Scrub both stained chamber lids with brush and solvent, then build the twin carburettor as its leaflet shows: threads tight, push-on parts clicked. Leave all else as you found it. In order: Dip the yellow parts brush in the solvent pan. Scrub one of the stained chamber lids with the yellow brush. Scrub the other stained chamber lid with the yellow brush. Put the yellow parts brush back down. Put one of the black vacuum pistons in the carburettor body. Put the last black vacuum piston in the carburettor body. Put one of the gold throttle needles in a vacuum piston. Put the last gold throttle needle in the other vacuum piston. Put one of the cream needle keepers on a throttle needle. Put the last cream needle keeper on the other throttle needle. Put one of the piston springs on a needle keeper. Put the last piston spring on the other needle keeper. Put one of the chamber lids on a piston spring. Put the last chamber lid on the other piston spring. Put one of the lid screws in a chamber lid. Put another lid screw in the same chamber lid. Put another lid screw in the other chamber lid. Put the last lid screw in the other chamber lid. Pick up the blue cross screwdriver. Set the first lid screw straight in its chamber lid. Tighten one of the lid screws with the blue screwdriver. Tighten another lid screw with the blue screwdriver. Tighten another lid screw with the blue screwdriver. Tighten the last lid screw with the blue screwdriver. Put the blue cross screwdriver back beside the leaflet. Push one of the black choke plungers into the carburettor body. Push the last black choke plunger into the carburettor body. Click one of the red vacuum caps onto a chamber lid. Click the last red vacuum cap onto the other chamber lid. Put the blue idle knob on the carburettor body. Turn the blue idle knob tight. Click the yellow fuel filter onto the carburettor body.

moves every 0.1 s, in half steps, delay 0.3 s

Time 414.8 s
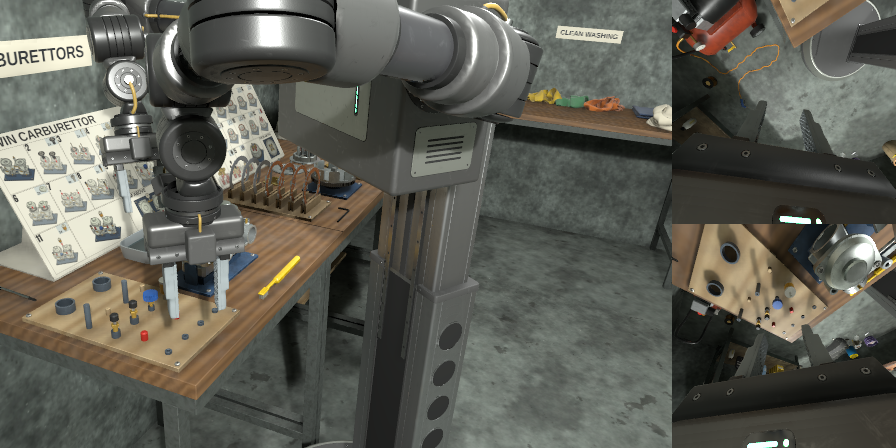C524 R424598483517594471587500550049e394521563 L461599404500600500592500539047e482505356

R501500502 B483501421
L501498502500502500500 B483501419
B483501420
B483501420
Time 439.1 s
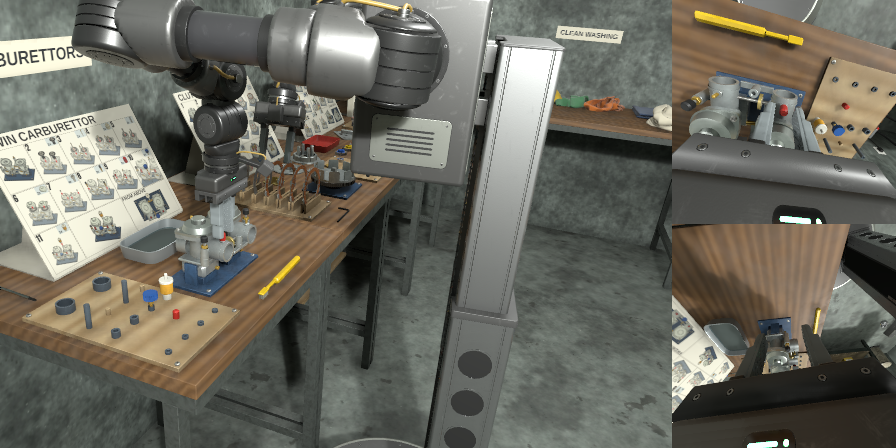C524 R472598560492594467598500478049e500521638 L454614495500600500465500406025e429515447

L459526411500462500500e495514405
L457546404500460500500
L459558407500462500500
L465568419500466500500
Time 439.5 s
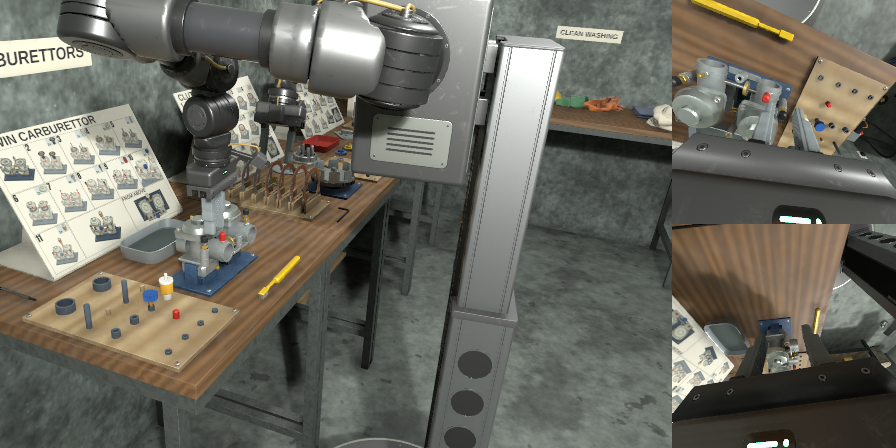C524 R472598560492594467598500478049e500521638 L449612484500600500482500402025e427515432

L474572434500470500500
L483560459500482500500
L491544481499492502500
L495522494499496502500
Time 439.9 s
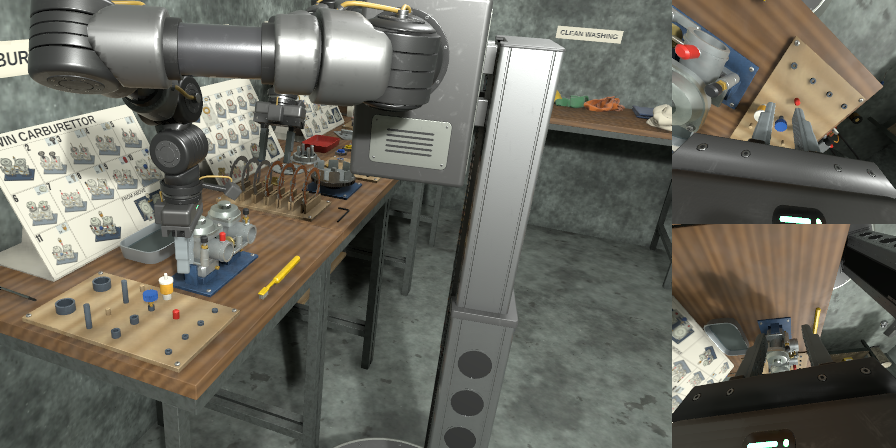C524 R472598560492594467598500478049e500521638 L441625466500600500509500400025e429526413

hold
L500500500
L502500501
L500502500
